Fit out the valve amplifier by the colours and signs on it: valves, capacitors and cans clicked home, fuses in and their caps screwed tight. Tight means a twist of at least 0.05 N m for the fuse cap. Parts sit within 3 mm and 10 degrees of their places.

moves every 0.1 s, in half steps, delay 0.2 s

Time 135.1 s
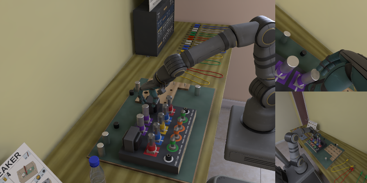C534 R503657463500600500417500555031t513517605i518561605m503561605e601589466

R502520501
R500522503i499500500
R500526503
R500526503
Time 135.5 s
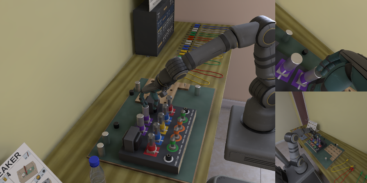C534 R504659463499600500417499555031t513517605i518561605m503561605e601589466

hold
Rm501501501
hold
hold
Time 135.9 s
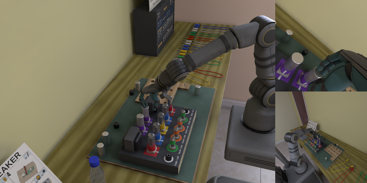C534 R504660463497600500417498555030t513517605i518560605m503560604e601589466

R500502503t500499500i499503501m500503501
R496480502498498493500
R468458492499486494500m500504501
R434440482498470496500m500502501
R402448468498458499500i501500500m500499500
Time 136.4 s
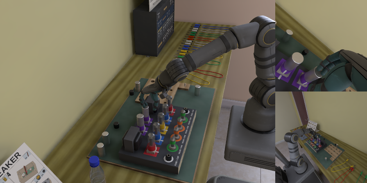C534 R504660463499600500416499555032t513517605i518562605m503562605e601589466

R378468459498452499500i501499500m500499500
R365490453500450500500
R359506453499448502500
R364528454499448502500
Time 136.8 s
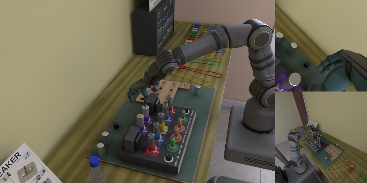C534 R492652458501600500408501539034t513516605i518563606m503563606e592592465

R374554458499448502500
R396582466499448502500
R418602474497452503500
R447602485497458503500
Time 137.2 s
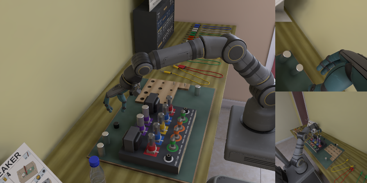C534 R470655451501600500401501512033t513516605i518562606m503563606e573605465

R470588493499468504500
R487558497499478502500
hold
hold
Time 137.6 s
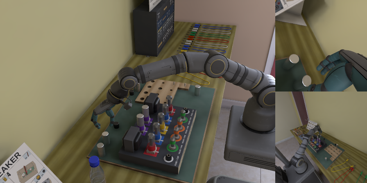C534 R459671447501600500401501486033t513516605i518562606m503563606e562620468

hold
hold
hold
R500514503
R500528503t500504500i500496500m500496500
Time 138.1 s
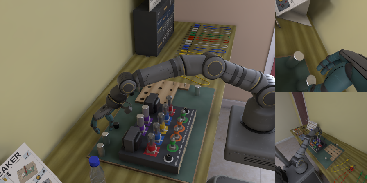C534 R459674447501600500401500483033t513516605i518562606m503563606e561620469

R500542503t500506500i500494500m500494500
R502544501i500494500
R502534501t500506500i500493500m500494500
Rt500505500i500493500m500494500
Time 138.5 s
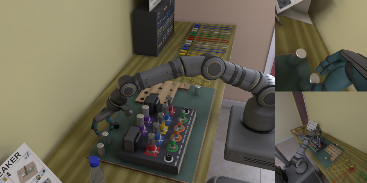C534 R459678447501600500401500483026t513520605i518558606m503559606e561621469

Rt500500499i500498500m500494500
Rt500503499i499497499m500499499
Rt501507498i499494498m500499499
Rt501513497i499492497m500499498
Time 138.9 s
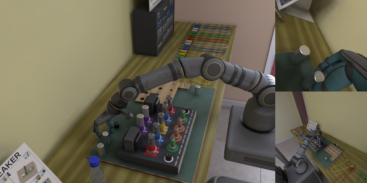C534 R459681447500600500401500483021t512521605i518555606m503554606e560622469

Rt501514497i500492498m500497499
hold
R502498501
R502480501t501512497i499491497
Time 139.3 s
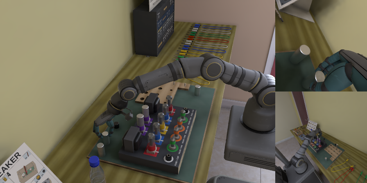C534 R459681447500600500401500483019t512522604i518554606m503554605e560622469

R506456499
R517422496
R533398491
R555386483
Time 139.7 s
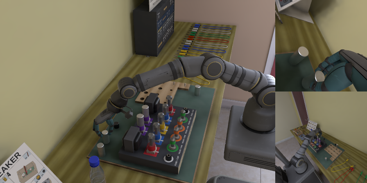C534 R459678447500600500401500483019t512523604i518554606m503554605e561621469

R576386477
R595396473
R609408468500500500500
R620426465
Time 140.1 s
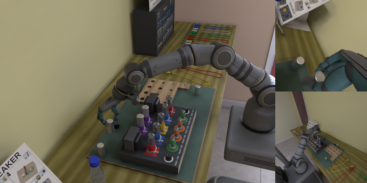C534 R468661444500600500401500483019t512523604i518554605m503554605e568610469

R627438463
R634454460
R637464460
R639480457
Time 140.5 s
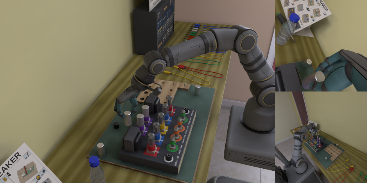C534 R486649438499600500401499483019t512523604i518554605m503554605e584596468

R639492457
R634514458
R623532464
R594546471
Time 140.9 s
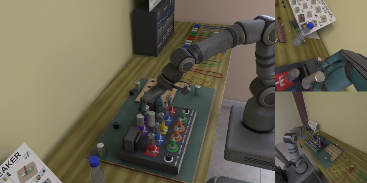C534 R508646431499600500401499483019t512523604i518554605m503555605e603588467

R561552483
R530540491
hold
hold
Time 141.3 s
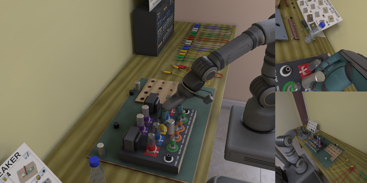C534 R522653427500600500401500483019t512523604i518554605m503555605e616586466

hold
hold
R499506502502500501500
R500512500503500500500
R500520500
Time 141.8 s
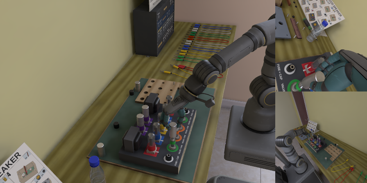C534 R523655427500600500401500483019t512523604i518554605m503555605e617586466

R499526502m500495498
R500530503
R500534503
R500534503
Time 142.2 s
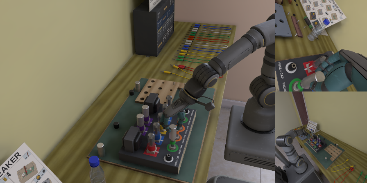C534 R523658426500600501401500483019t512523604i518554605m503554605e615587466

R502536501
R499536502
R499536502
R499532502
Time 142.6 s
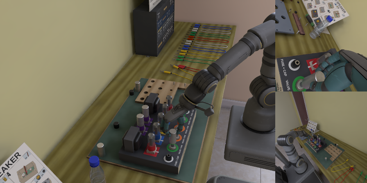C534 R523663426500600501401500483019t512523604i518554605m503554605e614587466

R500528503
hold
hold
hold
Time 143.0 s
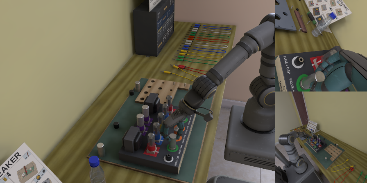C534 R523668426500600501401500483019t512523604i518554605m503554605e611587466

R499502502
hold
hold
hold
R500498503t500509498i500494498m501497499
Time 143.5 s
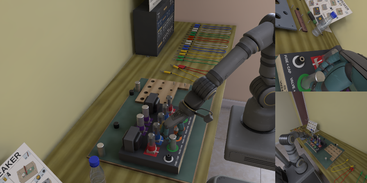C534 R523669426500600501401500483019t512523604i518554605m503554605e610587466

Rt500503500i500498500m500499500
Rt500499500i500501500m500501500
R499496502t500499500i500501500m500501500
R499494502t500498500i500502500m500502500
R499488502t500498500i500503500m500503500
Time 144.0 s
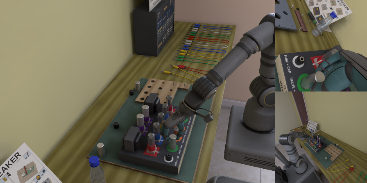C534 R523669426500600501401500483021t512521605i518554606m503555605e611587466

R499474502499500502500t500496500i500504500m500504500
R503462503497500500500t500498500i500504500m500504500
R521468507
R536482509t501500500
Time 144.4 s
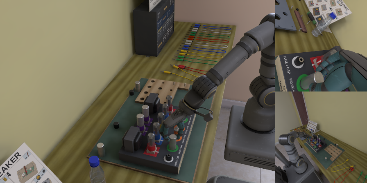C534 R523667426500600501401500483027t512518605i518558606m503558605e612587466

R536500509
R523512506
R510518503t500501500
R502520501
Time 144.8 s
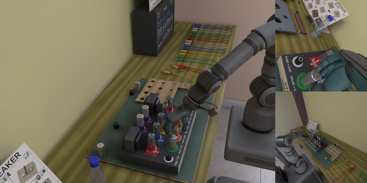C534 R527664427500600500401500483030t512518605i518560606m503560605e617586466

R502524504m501500500
R500528503
Ri500501500
R502528504
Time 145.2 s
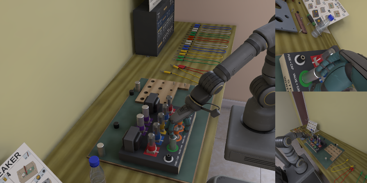C534 R528665427499600499401498483028t513518605i518560605m503560605e618586466

Rm500502501
hold
hold
R502504504t500498500i499505502m500505502
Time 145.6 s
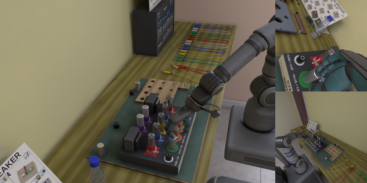C534 R528665427497600499402497483028t513519605i518559604m503559604e618586466

R499482504m501506502
R476450506i499506502m501506502
R446422505
R412420505i500500499m500499500
R384438508i501498499m499498499
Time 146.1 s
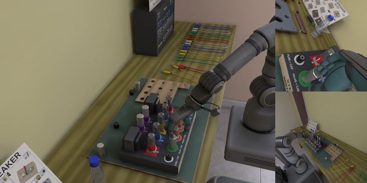C534 R527663428499600500401499483034t512517605i517563606m504564606e619587466

R365464510
R355486512
R352502512i500499500m500499500
R350514511
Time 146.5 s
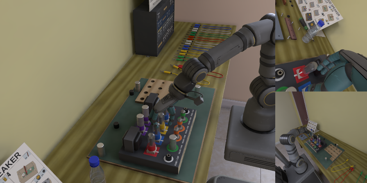C534 R512653428501600500401501483034t512517605i518563605m504563605e607587466

R350524511
R353530511
R356540511
R360550509
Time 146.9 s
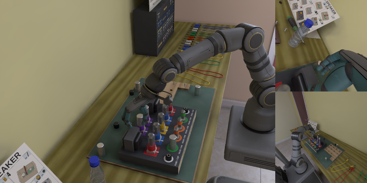C534 R489653430501600500401501483033t512517605i518562605m503562605e586595466

R374564507
R390576507
R420578506
R449576505
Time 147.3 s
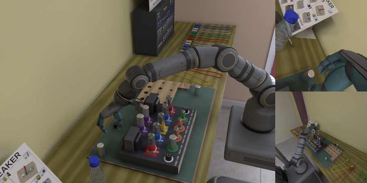C534 R467660431501600500401501483033t512517605i518562605m503562605e566613463

R475554502
hold
R496512502
hold
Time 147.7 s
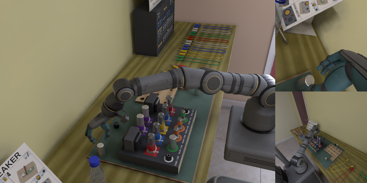C534 R457672432501600500401501483033t512517605i518562605m503562605e557631459

hold
hold
R500514503
R500528503t500504500i500497500m500497500
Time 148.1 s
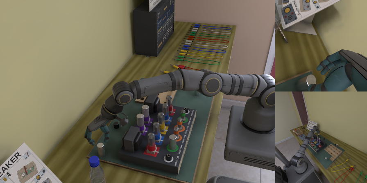C534 R456674432500600500401500483033t512517605i518562605m503562605e557632459

R500540503t500506500i500495500m500495500
R502542501i500495500m500495500
R502532501t500506500i500495500m500495500
Rt500505500i500495500m500495500
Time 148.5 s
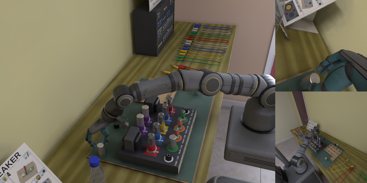C534 R456678432500600500401500483026t513520605i518559605m504559605e557632459

Rt500500499i500499500m500495500
Rt500503499i500498500m500499500
Rt501508498i500496499m500499499
Rt501513497i500494498m500499499
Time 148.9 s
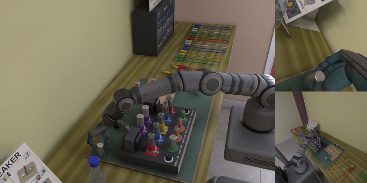C534 R456681432500600500401500483021t513522605i518556606m503555606e557632460

Ri500494498m500498499
Rt501512497i499493498m500496499
R502498501t501511497
R502480501
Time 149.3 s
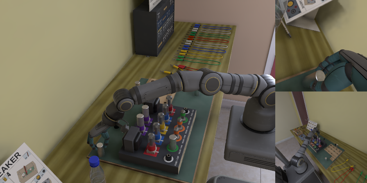C534 R456681432500600500401500483019t513524604i518556605m503556605e557632460

R506456502
R516422503
R530398504
R550386508
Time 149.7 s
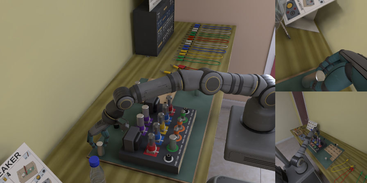C534 R456678432500600500401500483019t513524604i517556605m503556605e557631460

R572384510
R591392513
R607402516
R618416515
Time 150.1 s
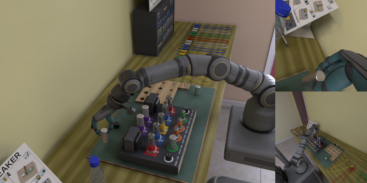C534 R466659433500600500401500483019t513524604i517556605m503556606e566613463

R627428517
R634442517
R638454518
R641466518
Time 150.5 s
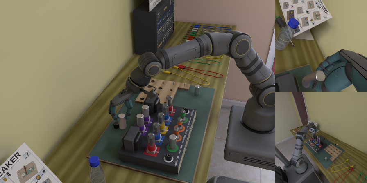C534 R482648434499600500401499483019t513524604i517556605m503556606e579599466

R642478517
R642492517
R639508517
R629532516
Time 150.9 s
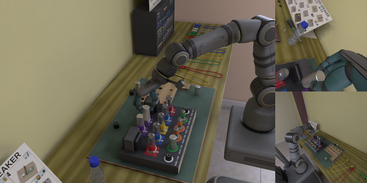C534 R506642437499600500401499483019t513524604i517556605m503556606e607587468

R614554516
R582566511
R550564508
R525546505
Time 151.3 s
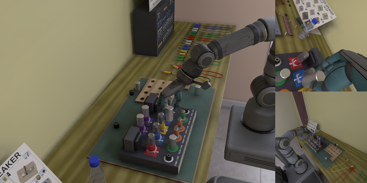C534 R524647439499600500401499483019t513524604i517556605m503556606e622586466

Rt500510497i500492498m501495498
hold
R499502502
hold
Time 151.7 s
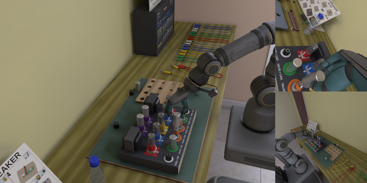C534 R528655440500600500401500483019t513524604i518556605m503555605e627587466

hold
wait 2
R499506502503500500500
R500512500504500501500
R500520500
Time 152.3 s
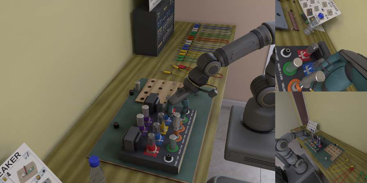C534 R528655440500600500401500483019t512523604i518555605m504555605e627587466

R499526502
R499530502
R500534503
R502536501
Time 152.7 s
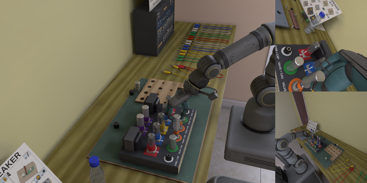C534 R528657440500600502401500483019t512523604i518555605m504555605e626587466

R502536501
R500536500
R499536502
R499532502
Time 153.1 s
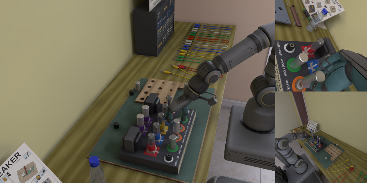C534 R528663440500600502401500483019t512523604i518555605m504555605e624587466

R500528503t502511497m500496498
R499518502
hold
hold
